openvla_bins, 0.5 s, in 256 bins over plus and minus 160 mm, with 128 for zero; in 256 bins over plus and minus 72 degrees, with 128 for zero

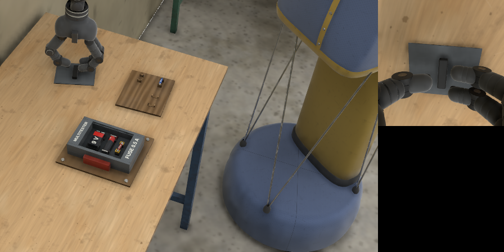R -322 -168 1777, -16 70 70, 99 8 14, 21, tips 0 -23 159, 15 21 160, -15 21 160. Base. Camera 1243, 10 -68 -73

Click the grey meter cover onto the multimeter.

127 141 142 131 131 125 36 128 128 128 128 128 128 128 128 128 128 128 128
